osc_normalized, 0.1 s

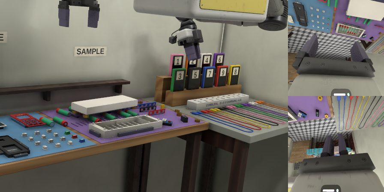R 353 -446 227, -39 -2 -92, 3 -100 0, 16. L 420 48 333, 0 0 -100, 0 -100 0, 94. Base. Camera -594 781 405, 68 -70 -22, -70 -71 9

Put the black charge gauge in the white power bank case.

[0.000, 0.000, 0.000, 0.000, 0.000, 0.000, 0.66, 0.000, 0.000, 0.000, 0.000, 0.000, 0.000, -1.00, 0.001, 0.068, 0.026]
